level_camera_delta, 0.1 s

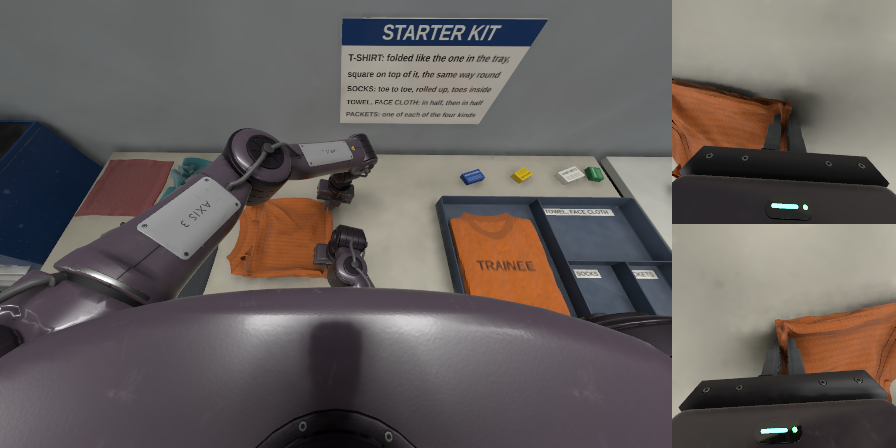R -31 677 199, -28 96 1, -96 -28 0, 8. L -29 678 411, -27 96 0, 96 27 0, 8. Base. Head 0 63. Camera 700, 0 89 45, 100 0 0

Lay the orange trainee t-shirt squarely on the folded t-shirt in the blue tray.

R488491499502500501497 L487489500501500495498 B500500500 E500500
